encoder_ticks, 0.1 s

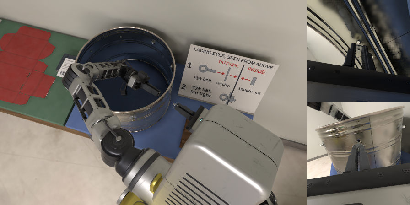R joints 40 9 -74 78 -31 33 -108, 366 207 198, -8 99 8, 100 8 0, 6. L joints 74 74 -122 75 11 88 88, 358 320 204, 7 -100 0, 71 5 -70, 15. Torso joints 476. Base. Camera -7 46 1117, 32 25 -91, 64 -77 1
2501,2149,1211,2930,1691,2419,817,6,2892,2884,661,2901,2176,3052,3052,15,476,0,0,2048

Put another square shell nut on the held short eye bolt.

2550,2120,1164,2927,1669,2360,874,0,2894,2889,666,2939,2176,3014,3052,0,476,0,0,2048
